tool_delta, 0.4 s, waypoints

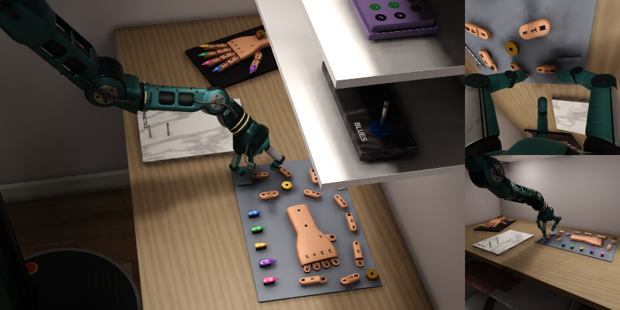R 78 1335 1262, 25 96 14, -85 14 51, 58, tips 0 -38 145, 32 18 144, -32 19 145. Base. Camera 1389, 0 72 70, 100 0 0

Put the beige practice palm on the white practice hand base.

R528510504491513492474t500512492i488493493m512493492 B500500500
